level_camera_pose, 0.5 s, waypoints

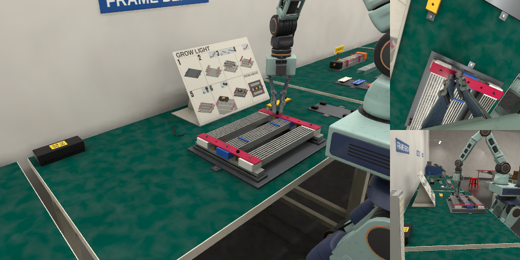R 275 416 1038, 0 100 -1, 98 0 -19, 8. Base. Camera 1302, -2 43 90, 100 5 0
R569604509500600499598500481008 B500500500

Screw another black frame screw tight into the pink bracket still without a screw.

R569605509500600499592500461001 B499500500
